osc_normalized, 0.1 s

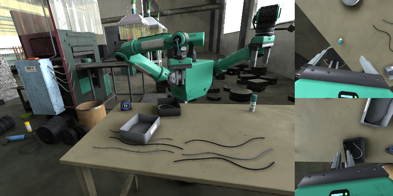R 352 -411 199, -1 -1 -100, -55 -83 1, 18. L 570 -95 271, 0 0 -100, 0 -100 0, 110. Camera 911 -938 398, -81 47 -34, 52 85 -8

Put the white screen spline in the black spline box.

done
